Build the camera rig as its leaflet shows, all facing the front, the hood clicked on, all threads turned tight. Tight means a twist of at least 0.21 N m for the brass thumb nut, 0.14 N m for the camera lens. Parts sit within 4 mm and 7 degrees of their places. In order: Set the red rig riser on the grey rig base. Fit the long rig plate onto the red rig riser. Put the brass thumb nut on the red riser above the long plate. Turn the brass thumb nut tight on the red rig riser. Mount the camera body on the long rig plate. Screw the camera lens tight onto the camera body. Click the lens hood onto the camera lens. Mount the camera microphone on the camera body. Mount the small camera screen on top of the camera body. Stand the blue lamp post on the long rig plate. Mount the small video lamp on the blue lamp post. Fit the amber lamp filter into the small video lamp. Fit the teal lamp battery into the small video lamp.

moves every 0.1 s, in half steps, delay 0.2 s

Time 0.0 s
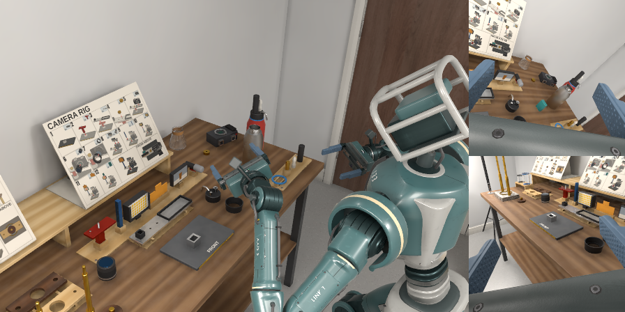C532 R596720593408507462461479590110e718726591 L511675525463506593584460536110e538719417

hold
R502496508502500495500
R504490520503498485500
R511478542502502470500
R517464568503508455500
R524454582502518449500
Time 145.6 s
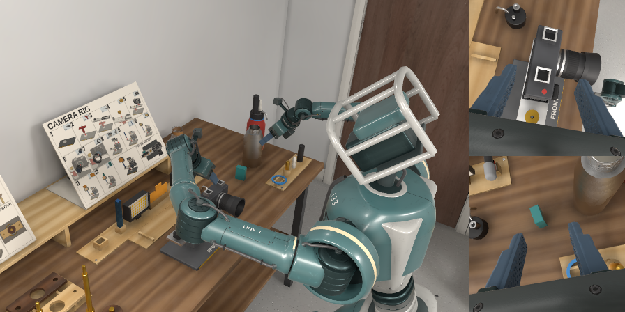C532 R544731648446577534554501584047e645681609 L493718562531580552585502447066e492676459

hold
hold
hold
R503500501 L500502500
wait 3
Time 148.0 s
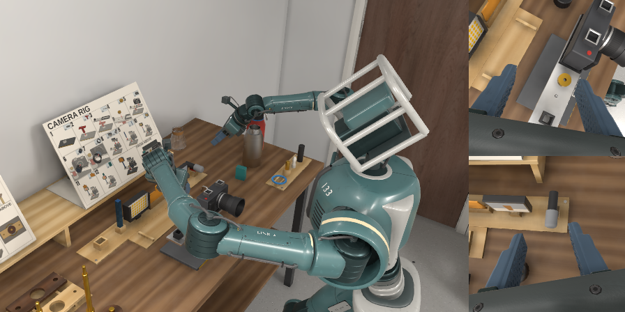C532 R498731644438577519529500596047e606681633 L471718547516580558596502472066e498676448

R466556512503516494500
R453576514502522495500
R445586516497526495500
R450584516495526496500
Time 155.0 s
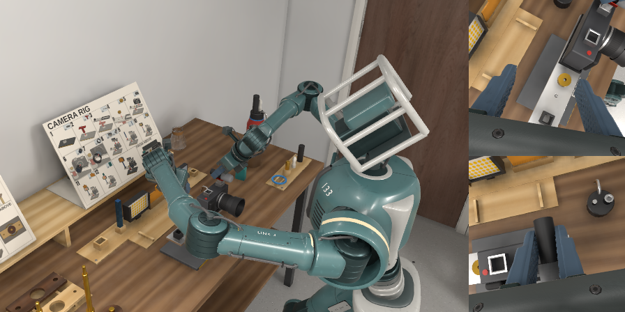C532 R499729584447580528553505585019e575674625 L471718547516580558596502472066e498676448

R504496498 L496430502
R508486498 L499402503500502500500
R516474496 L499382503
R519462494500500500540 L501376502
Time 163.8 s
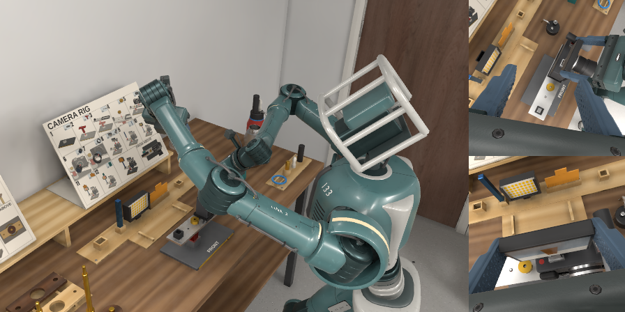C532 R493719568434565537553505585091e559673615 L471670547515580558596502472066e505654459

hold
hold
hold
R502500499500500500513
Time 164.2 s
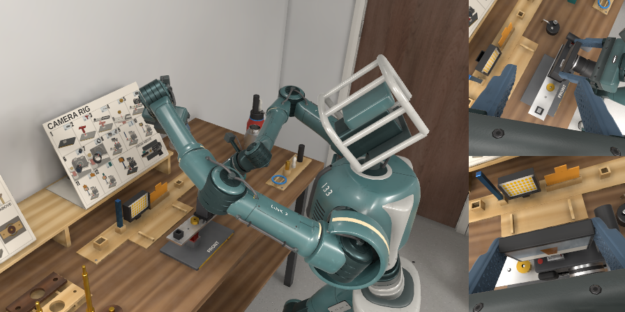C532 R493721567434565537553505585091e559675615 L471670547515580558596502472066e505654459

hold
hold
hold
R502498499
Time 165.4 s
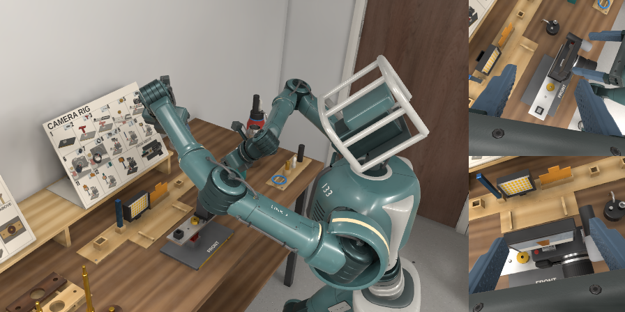C532 R500711569438570536555505583085e562669616 L471670547516580558596502472066e505655459

R460538611494516476464
R459554609496516480500e515522515
R460564606495514487500e510522510
R461566601496512493500
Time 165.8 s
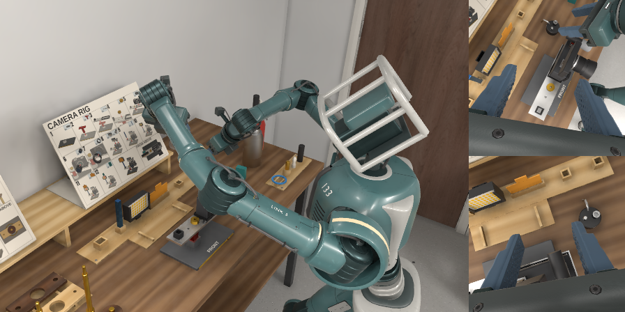C532 R494714589454581537564501577054e570672622 L471670547515580558596502472066e505655459

R463564595496510497500
R470554578498508501500
R479538550499506503500
R489520526
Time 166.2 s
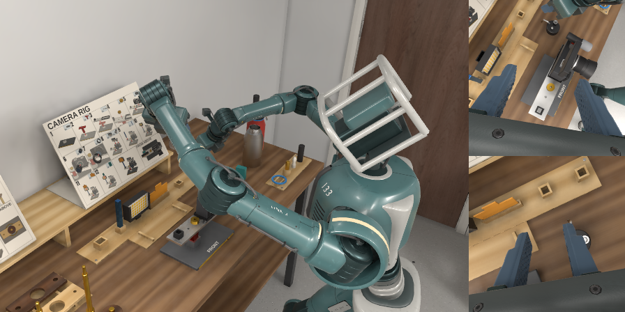C532 R486727611464585538571499570036e572677624 L471670547515580558596502472066e505654459

R494506510
hold
hold
hold
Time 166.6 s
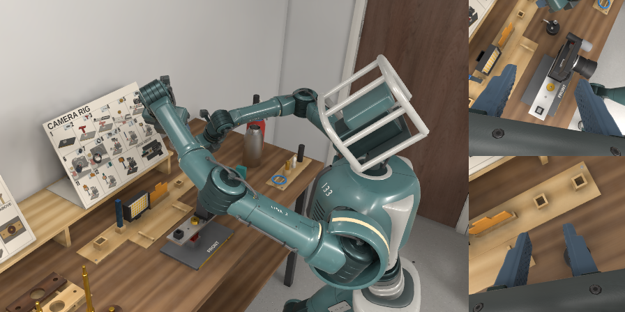C532 R483732618464585539573500569036e572680625 L471670547515580558596502472066e505654459

hold
B500501501
B502505506
B505511517
B508519529
B510526539
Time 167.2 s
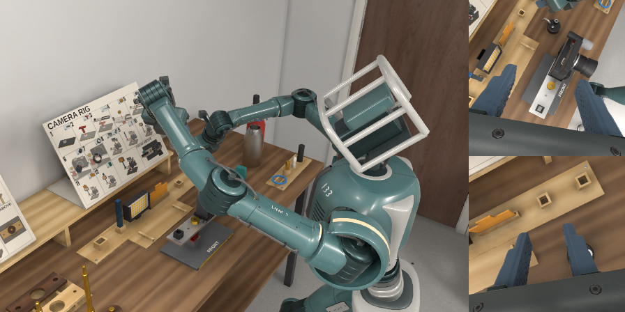C532 R481733616463585538572500569036e571680624 L470670544515580558596502473066e505654458

B511531545
B512532547
B512531546
B511528542
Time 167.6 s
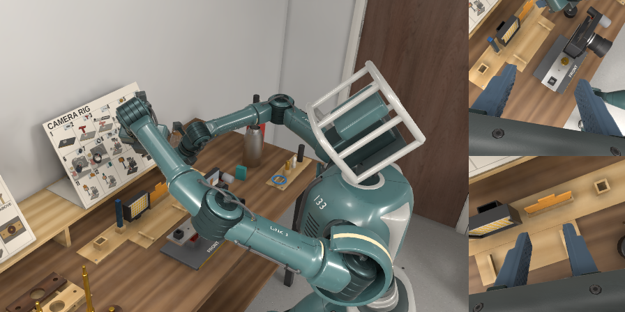C532 R463733594459585534564500576036e551680611 L460670522509580559599502483066e503654438

B508523534
B506515523
B503507511
hold
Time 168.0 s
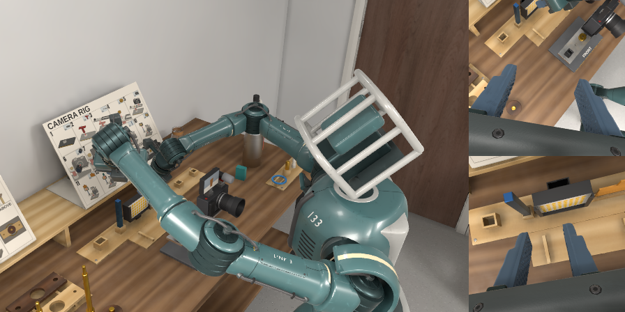C532 R443732563455585529554500584036e529680592 L449670491501580560600502497066e504655416

hold
hold
hold
hold
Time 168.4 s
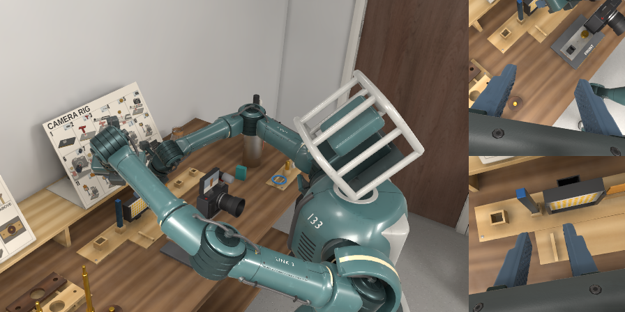C532 R442732561455585528553500585036e526680590 L449670489500580560600502498066e504655412

hold
R487500500
R466500500
R443502499
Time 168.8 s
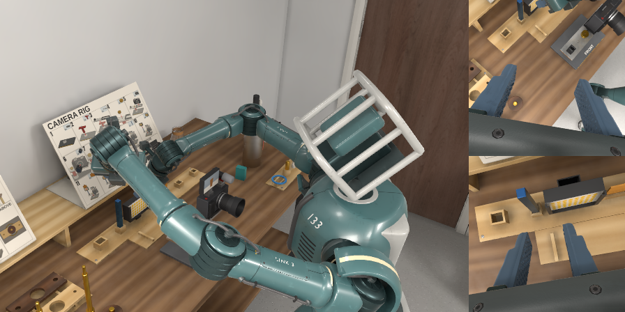C532 R441732561455585528553500585036e526680590 L449670489500580560600502498066e504654413

R429502500
R436500500
R456500499
R479498500
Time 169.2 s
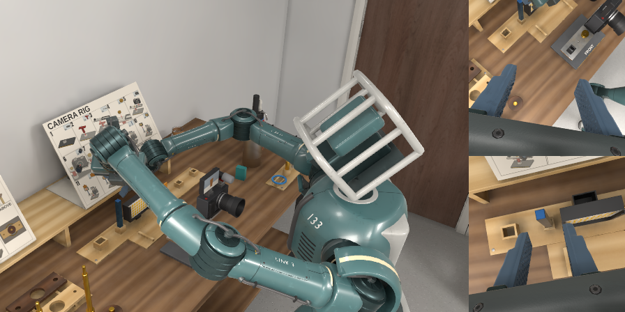C532 R429733561455585528553500585036e520681583 L449670489500580560600502498066e504654412

R493498499
hold
hold
hold
hold
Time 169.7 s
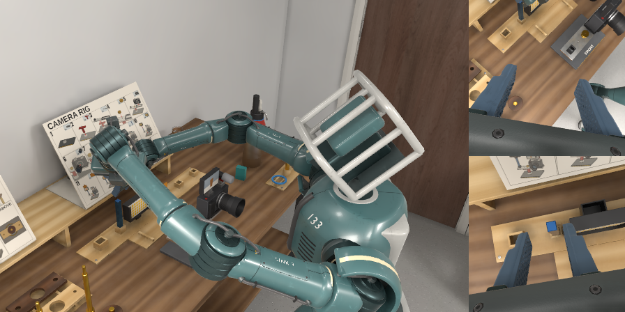C532 R425732561455585528553500585036e516682579 L449670489500580560600502498066e504654412

R501500502
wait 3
R497508504
R497518506
R493534508500502500500
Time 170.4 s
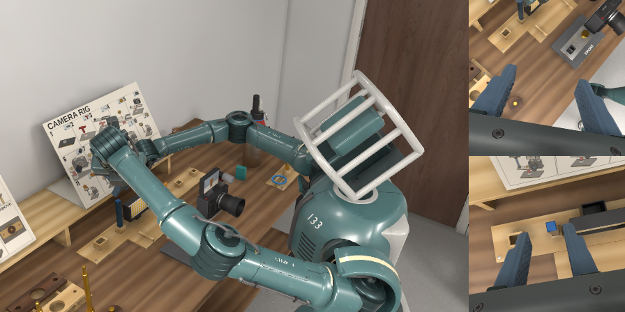C532 R425732561455585528553500585036e516682579 L449670489500580560600502498066e504654412

R490546510498502501500
R487554509
R487556509
R488550507
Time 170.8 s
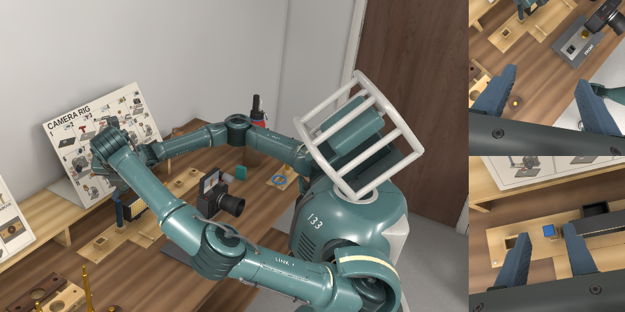C532 R423739563455585528554501584036e516685578 L449670489500580560600502498066e504654412

R491540505
R495526503
R496514502
R498506501
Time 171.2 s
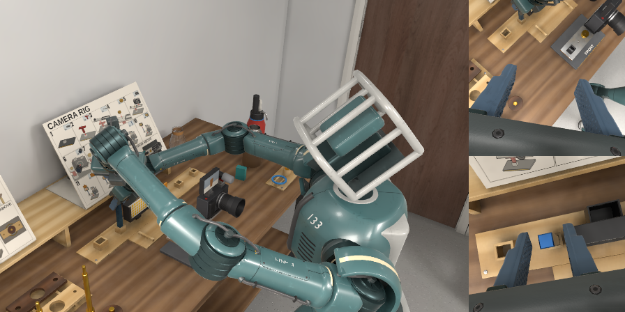C532 R421750565455585528553501584036e514690576 L449670489500580560600502498066e504654412

hold
hold
R500500500500500500464
hold
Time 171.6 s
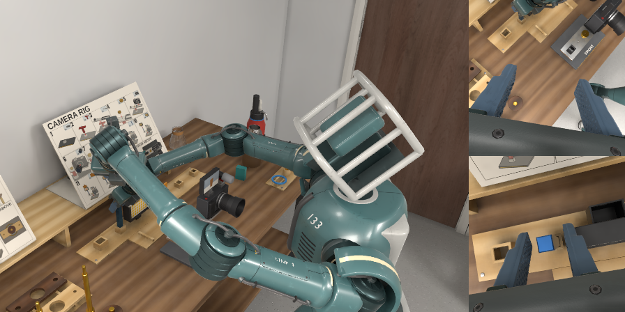C532 R420752565454584528553501585036e514691576 L449670489500580560600502498066e504654412

hold
hold
hold
hold
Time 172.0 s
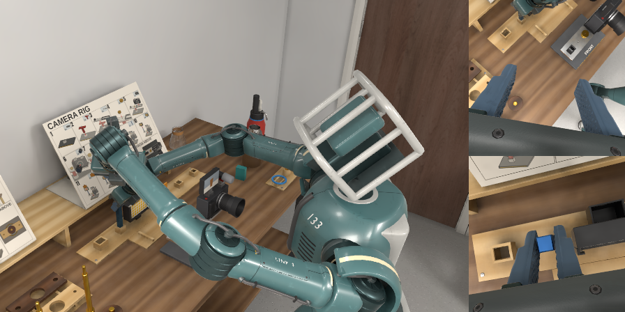C532 R420752565454584528553501585014e514691576 L449670489500580560600502498066e504654412

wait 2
R500494500
R500486500
R500474500
R502464499
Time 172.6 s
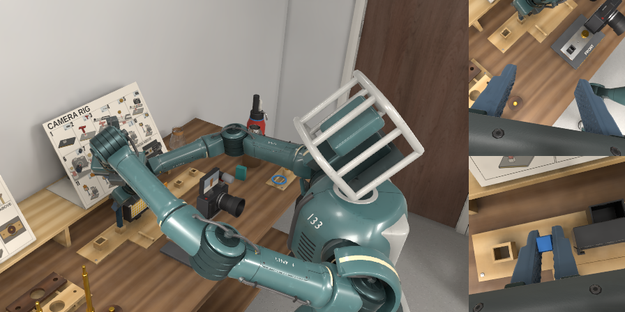C532 R420751565454585528553501585013e514691576 L449670489500580560600502498066e504654412

R507452492499500498500
R516446480499502498500e506468506
R536446458496502497500e508462511
R557452437495502496500e513468516
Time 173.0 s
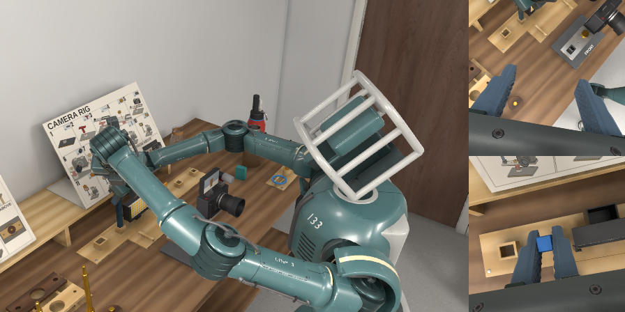C532 R421744564455585528553501585013e515688577 L449670489500580560600502498066e504654412

R573458421495504496500
R583458414495504498500
R591460416495502498500
R596460421496500500500
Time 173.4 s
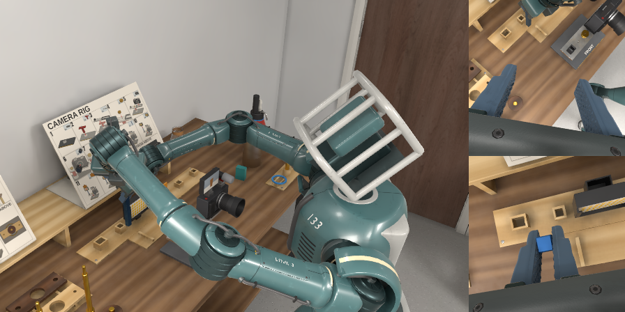C532 R432733552457586526555503584013e517681580 L449670489500580560600502498066e504655413

R600464428499500503500
R601464434500498504500e505476502
R597468443502496504500e504474498
R587474455502496504500e502476495
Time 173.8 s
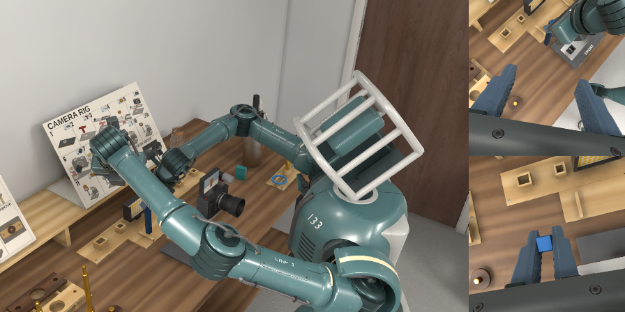C532 R449726536457587524555505583013e519677582 L449670489500580560600502498066e504655413

R567484468502498504500
R542492482501498502500
R520496491
hold
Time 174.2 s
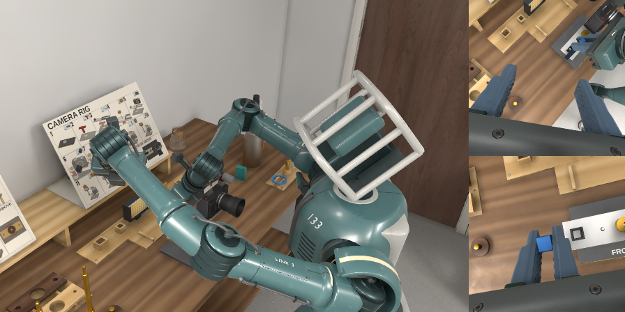C532 R470720524453585524553506585013e520672581 L449670489500580560600502498066e504655413

hold
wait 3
R499502498
hold
hold
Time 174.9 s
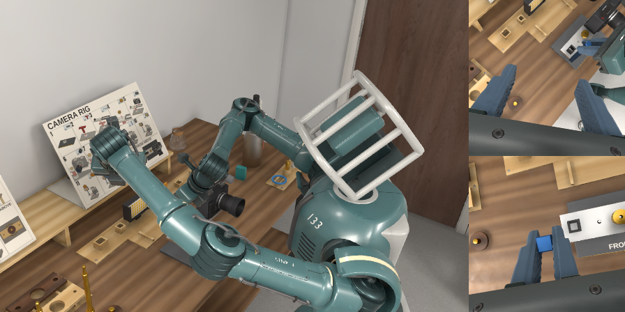C532 R472719523453585524553506585013e520671581 L449670489500580560600502498066e504654412

R500500500501500502500
hold
hold
R500500509
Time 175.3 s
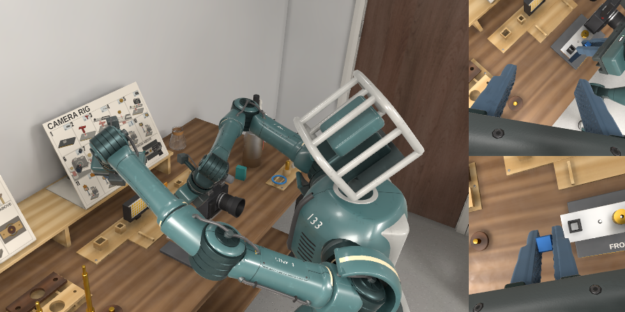C532 R472719523452584524552506585013e520672581 L449670489500580560600502498066e504654412

R502500520
R501502536
R501506547
R502508545
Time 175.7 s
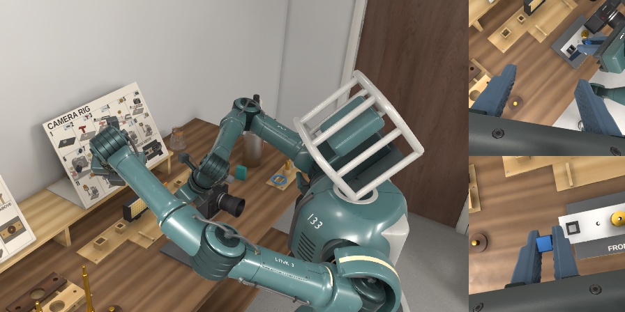C532 R472719525452584524552506585013e521672583 L449670489500580560600502498066e504654412

R502508533
R500508516502502499500
R500510504
R500516500500500500500
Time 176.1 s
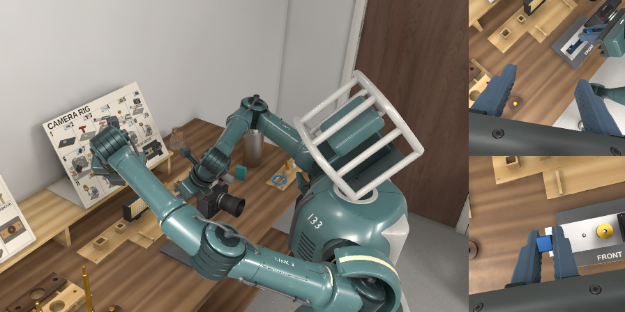C532 R473721533452584524552506585013e527674590 L449670489500580560600502498066e504655412

R501520497
R499524498
R499524498
R499516498
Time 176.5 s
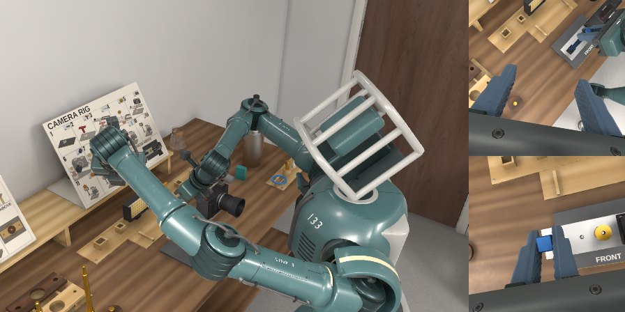C532 R473724534452584525553505585013e527676590 L449670489500580560600502498066e504654412

R501510497
hold
hold
hold
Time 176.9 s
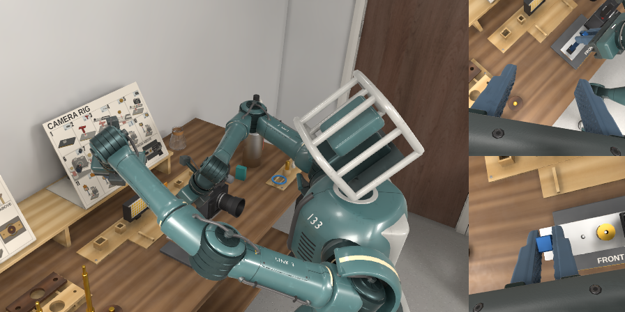C532 R472728534452584525553505585013e526677589 L449670489500580560600502498066e504654412

hold
hold
R500504500
hold
R500506500
R500508500
hold
R500508500
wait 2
R500508500499500498517
hold
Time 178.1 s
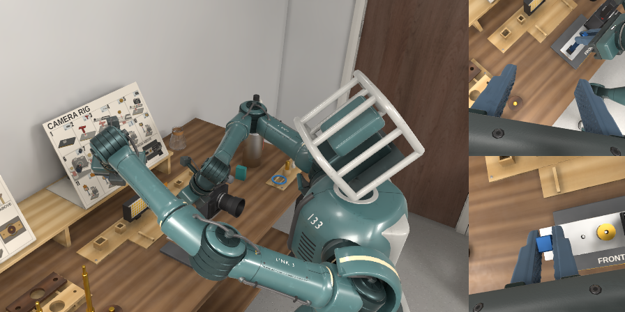C532 R473728534452584525553505585013e526678589 L449670489500580560600502498066e504655412

hold
hold
hold
hold
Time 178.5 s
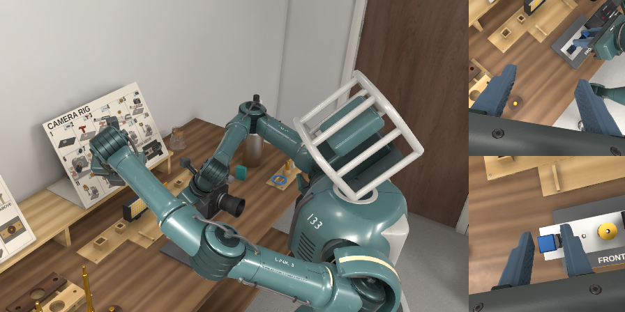C532 R473729534452584525553505585030e526678589 L449670489500580560600502498066e504655412

R500496500
R504490498
R511478494
R519462492501500502500e503474496
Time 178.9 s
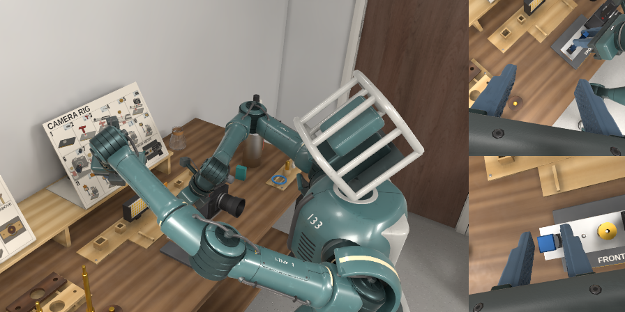C532 R473729534452584525553505585030e526678589 L449670489500580560600502498066e504654412

R514450497503500505540
R502444508507500510540
R478456530508498511540
R450480554509496513540
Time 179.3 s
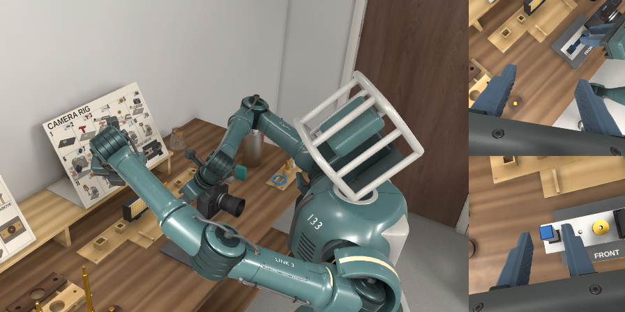C532 R475720533450583526553505585037e527674589 L449670489500580560600502498066e504655413

R434512572507494508540
R427538579503492501540
R428554580497492495540
R428562580492494489532e522522520
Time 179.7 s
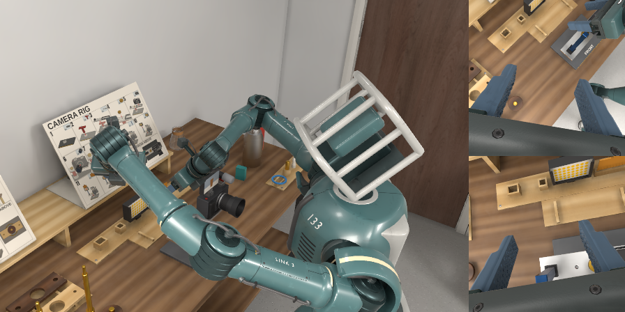C532 R467717543444578529550504587068e532674593 L449670489500580560600502498066e504655413

R428564580490498485500
R427564579490502481500
R431562574494504481500
R433556570498508483500
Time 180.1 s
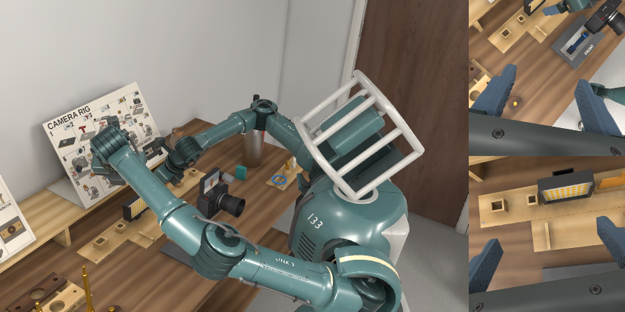C532 R451729561449583523547505588104e536679597 L449670489500580560600502498066e504654412

R446546556500508487500
R463530536500506491500
R480516518500504496500
R492506507
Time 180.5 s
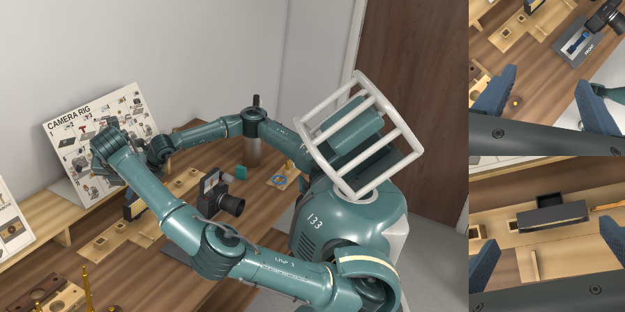C532 R438741576461589523551501586109e528683592 L449670489500580560600502498066e504654412

hold
hold
R498506501
R495516503499502503500
R491532505
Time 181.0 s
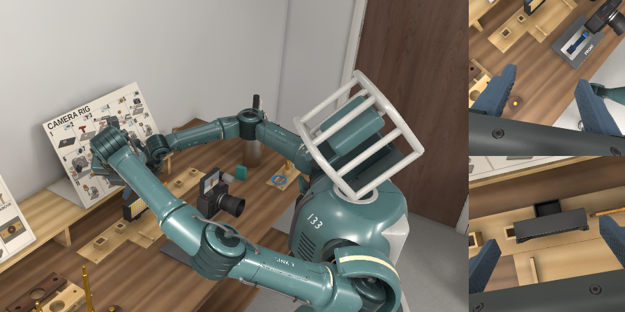C532 R435743579463590523553500585109e526684590 L449670489500580560600502498066e504654412

R490544507
R490554507
R489556506
R489548506
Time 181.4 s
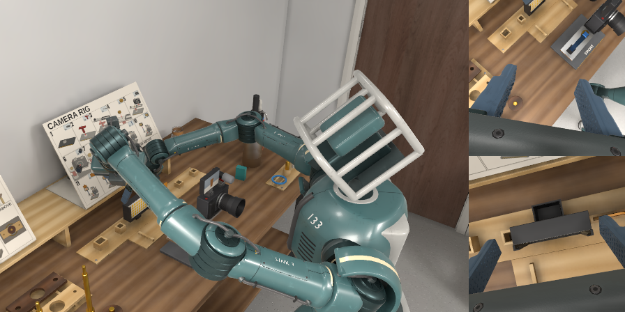C532 R434747580462590523554501584109e525687589 L449670489500580560600502498066e504654412

R493536504
R496524502
R496514502
R498506501498500501500
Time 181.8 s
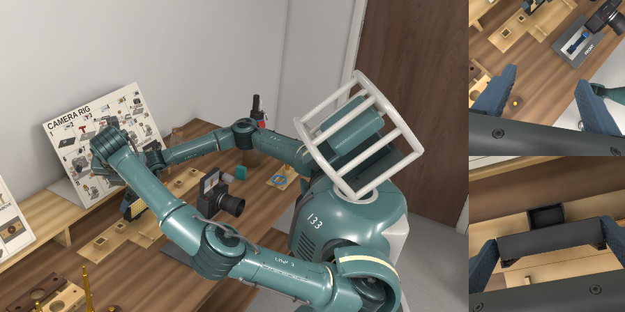C532 R432759581462590523554501584109e523692586 L449670489500580560600502498066e504654412

hold
hold
R500500500500500500476
hold
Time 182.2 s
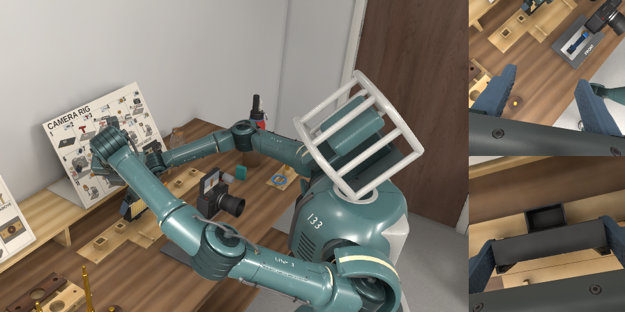C532 R431761582462590523554501584109e522693586 L449670489500580560600502498066e504654412

hold
hold
hold
hold
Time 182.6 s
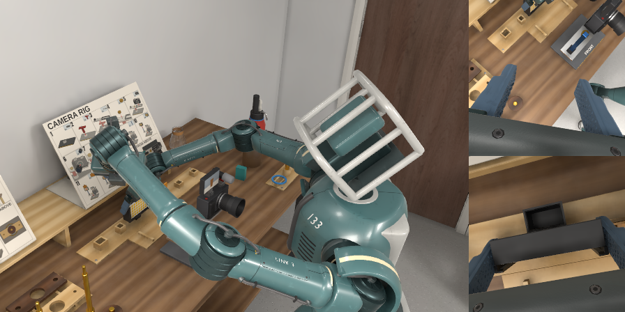C532 R431761581462590523554502584103e522693586 L449670489500580560600502498066e504654412

R500494500
R500486500
R500472500
R503458496e500476504
R509440484499500498500
R518428470499502494500
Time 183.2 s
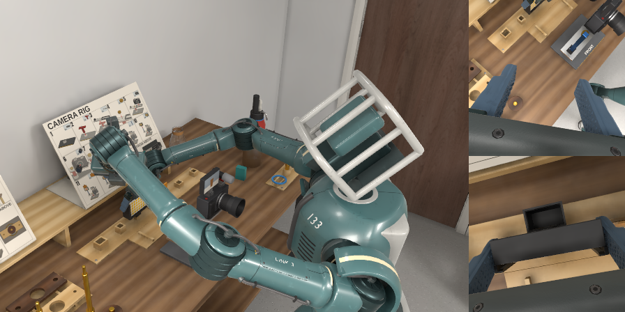C532 R431757581462590523554501584103e523692587 L449670489500580560600502498066e504654412

R531420449496502489500
R541414430493502488500
R549412419493502488500
R552412415494502489500
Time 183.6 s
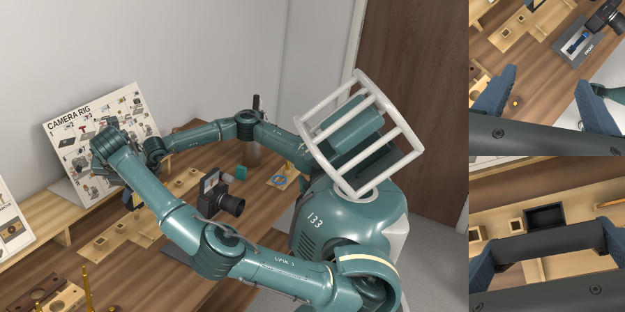C532 R436741573467592521555501584103e524684588 L449671489500580560600502498066e504654412

R553414412496502493500
R553416412e498456488
R555418413499502503500e500452487
R558422414499502507500
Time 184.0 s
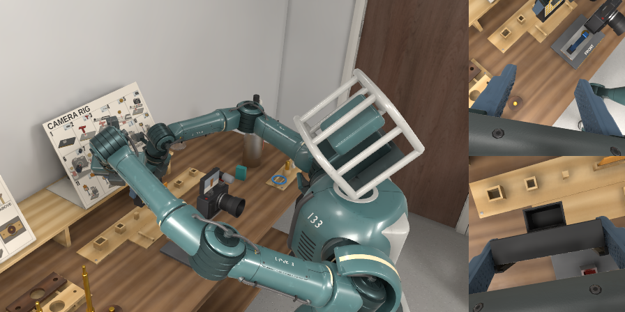C532 R447723554473595518556500583103e524676587 L449670489500580560600502498066e504654412

R564432413499498510500
R572444415500498513500
R576464427503498514500
R575478437504496511500
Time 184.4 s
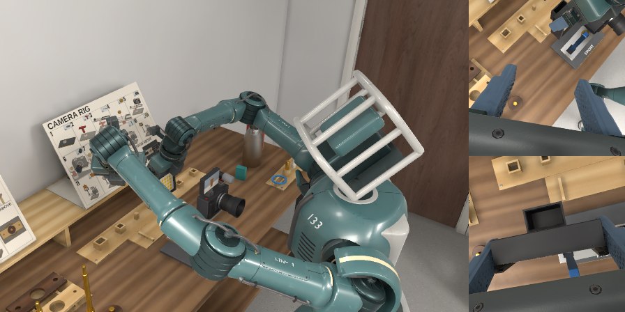C532 R460708536467593517555504583103e524667584 L449670489500580560600502498066e504655413

R558490455504496507500
R537498475502498504500
R518500488
hold
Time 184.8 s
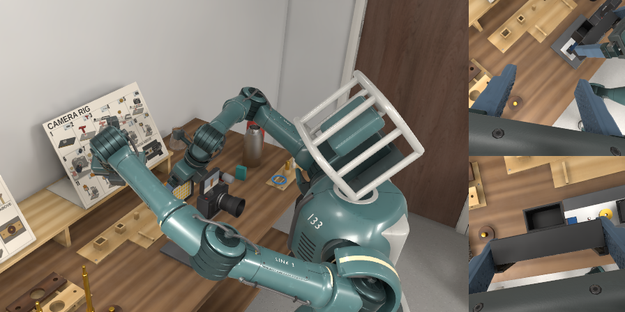C532 R473703525460590520553505584103e524663582 L449670489500580560600502498066e504655413

hold
hold
R499500507
R499502519501500502500
R498504533
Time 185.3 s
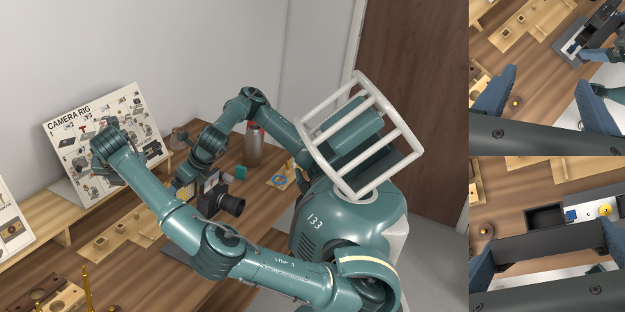C532 R475703523460589519553506584103e523663582 L449670489500580560600502498066e504655413

R498504542
R498504538500498500500
R499506528
R499510514
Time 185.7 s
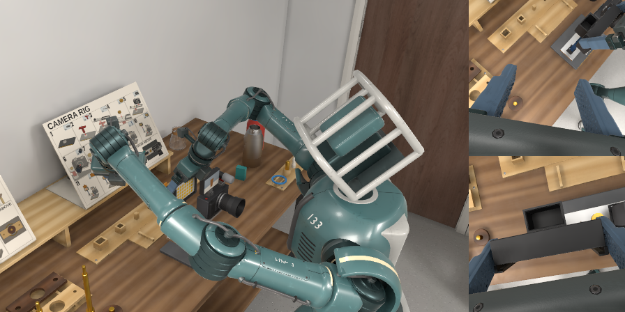C532 R475704529459589520553506585103e527665586 L449670489500580560600502498066e504655412

R498512505
R500514500
R499518498
R499520498e501500502
